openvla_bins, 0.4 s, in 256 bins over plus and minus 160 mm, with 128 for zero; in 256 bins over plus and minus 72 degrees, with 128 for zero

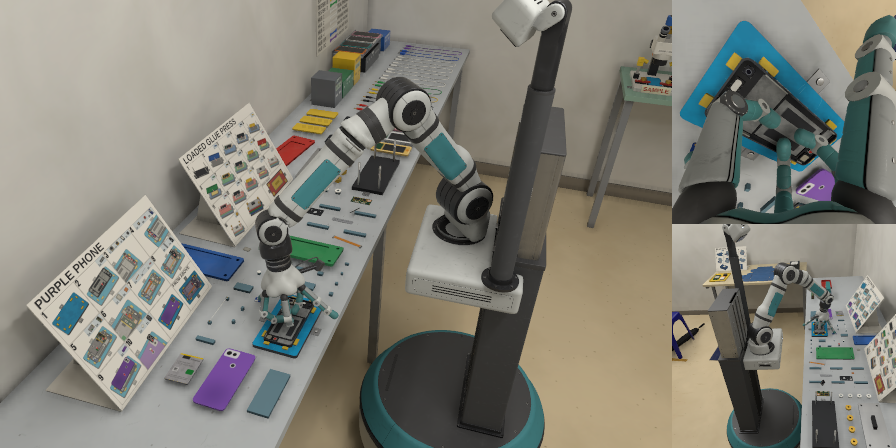R -113 233 1438, 14 90 42, -50 43 -75, 25, tips 0 -20 133, 110 -35 132, 12 16 133, -12 16 133, -114 -37 128. Base. Camera 1033, 1 -82 -57

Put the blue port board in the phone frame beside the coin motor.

128 122 125 128 128 128 40 128 128 128 128 128 128 128 128 128 128 128 128 129 129 129 128 128 128
